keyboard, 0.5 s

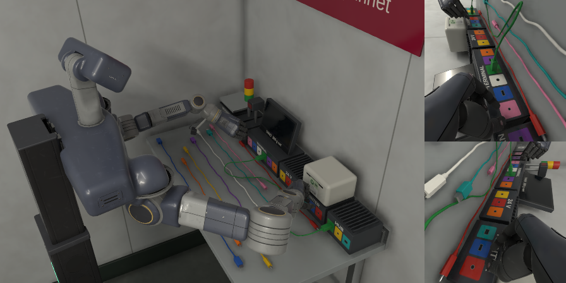R 274 1015 1084, 72 64 25, -33 0 94, 5, tips 15 32 124, 15 61 126, 6 43 75, -10 40 66, -21 39 59. L 82 1018 1501, 66 65 38, -50 0 87, 5, tips 15 -32 125, 16 -61 125, 7 -44 74, -10 -40 66, -22 -39 60. Base. Camera 1091, -3 57 82, 100 5 0

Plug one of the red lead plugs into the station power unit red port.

R> d10 f55 w5 q3 L> d10 f53 w4 e3
